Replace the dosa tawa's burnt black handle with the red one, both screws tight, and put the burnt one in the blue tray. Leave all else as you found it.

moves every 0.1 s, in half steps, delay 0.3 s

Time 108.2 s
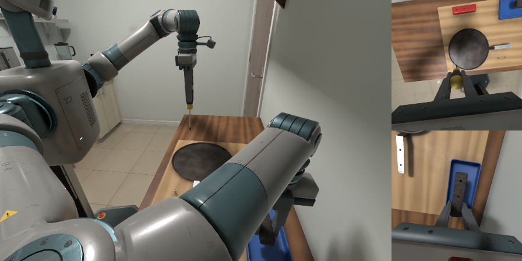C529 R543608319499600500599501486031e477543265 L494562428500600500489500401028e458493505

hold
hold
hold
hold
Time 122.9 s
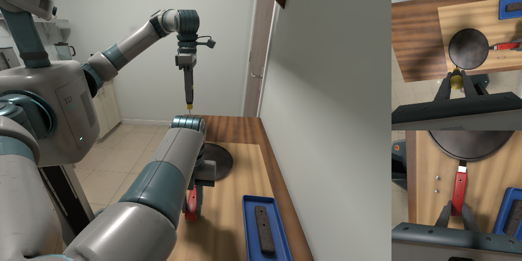C529 R497617341500600500599500486031e472548260 L494562428500600500489500401028e459493505

R499498501500500500513
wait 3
R497484503
R494462503
R479450514
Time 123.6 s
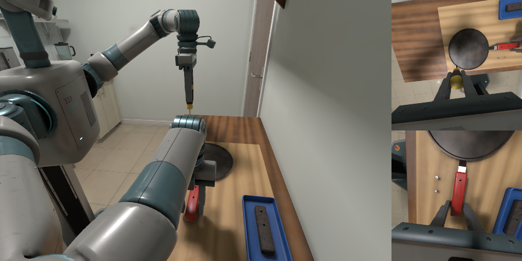C529 R497617341500600500599500486044e472548260 L494562428500600500489500401028e458493505

R453460530
R435478544
R431490546
R438500541500498500500e527494533
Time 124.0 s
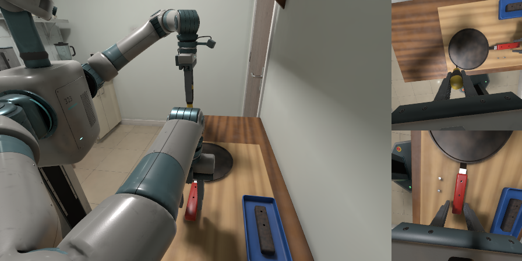C529 R495611342500600500599500485044e472546260 L494562428500600500489500401028e458493505

R449506532
R464512521
R481516512
R492514506
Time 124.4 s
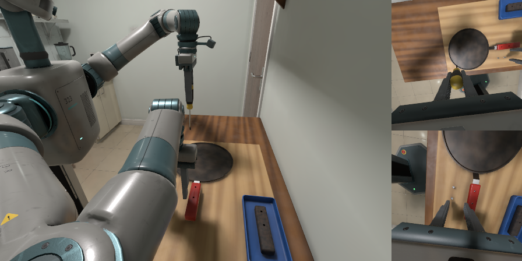C529 R484610349501600500599499486044e476544265 L494562428500600500489500401028e459493505

hold
R497502500
hold
hold
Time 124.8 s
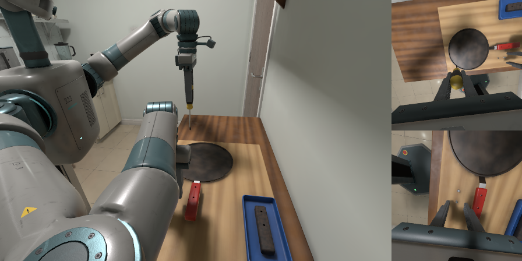C529 R481613352500600500599500486044e479545267 L494562428500600500489500401028e459493505

R499498501
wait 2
R499514501500500500478
R499530501
R499536501
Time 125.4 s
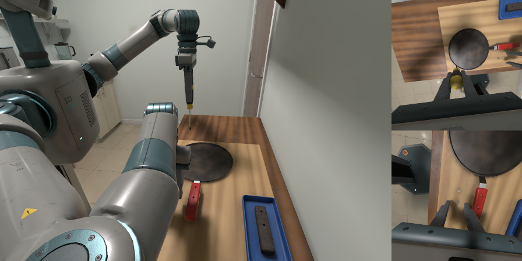C529 R481613351500600500599500486044e478546267 L494562428500600500489500401028e459493505

R499530501
hold
R497506500
hold
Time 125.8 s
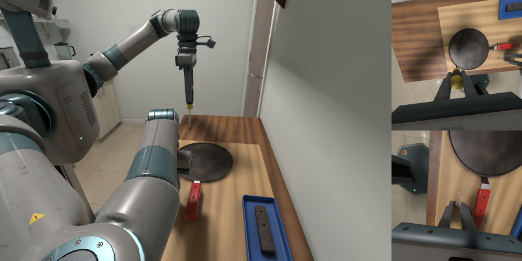C529 R481618352500600500599500486022e478549267 L494562428500600500489500401028e459493505

hold
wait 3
R499498501500500500478
hold
hold
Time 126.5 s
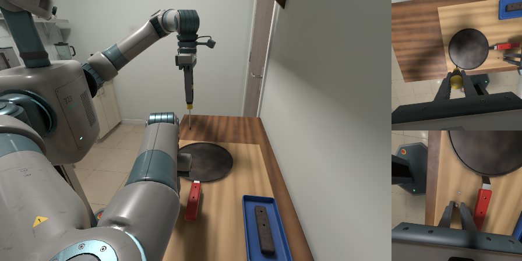C529 R481619352500600500599500486022e478550267 L494562428500600500489500401028e459493505

hold
R497484500
R497458500
R507434498
R524422497
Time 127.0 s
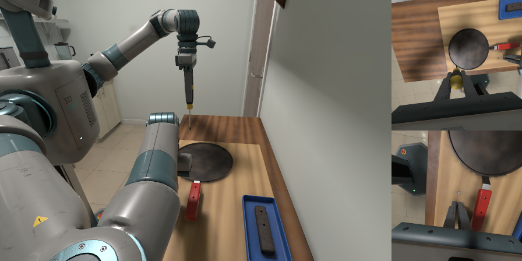C529 R481619352500600500599500486008e478550267 L494562428500600500489500401028e459493505

R542434495
R559458492e499474499
R565482491
R559494492
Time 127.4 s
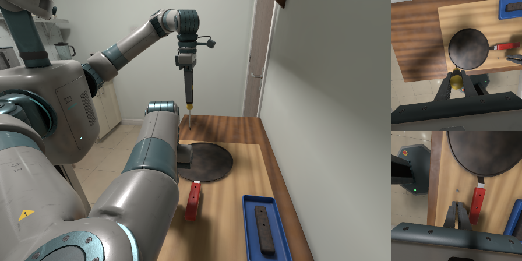C529 R482610351500600500599500486008e478545267 L494562428500600500489500401028e459493505

R546498494
R532498497
R518498498
R508498500
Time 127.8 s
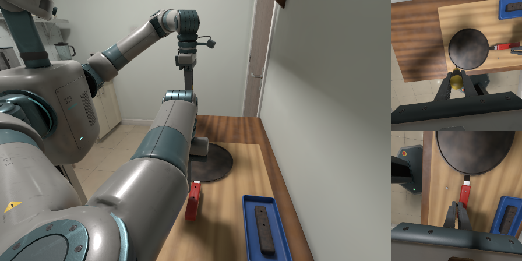C529 R493605350499600500599501486008e478542267 L494562428500600500489500401028e458493505

hold
hold
hold
hold
